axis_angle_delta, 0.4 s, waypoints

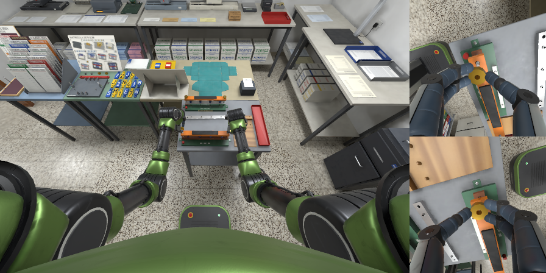R 628 -161 150, 0 0 -100, -99 17 0, 18, tips 0 -17 145, 12 18 147, -12 16 146. L 625 155 165, 1 0 -100, 93 -36 1, 18, tips 0 20 145, 12 -15 147, -12 -17 146. Base. Camera 101 1 962, 50 0 -87, 1 -100 0

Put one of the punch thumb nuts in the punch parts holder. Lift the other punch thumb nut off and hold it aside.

right position: 0.9 -7.1 -5.6; rotation: 0.01 0.01 -1.00 13.8; gripper: 0.3; thumb: 0.0 1.5 -0.6; index: 0.0 -1.4 -0.4; middle: 0.0 -1.0 -0.3
left position: 0.0 0.0 1.8; rotation: -0.05 1.00 0.02 0.5; gripper: 0.3; thumb: 0.0 -1.0 -0.3; index: 0.0 0.7 -0.2; middle: 0.0 0.9 -0.3
base: 0.0 0.0 0.0
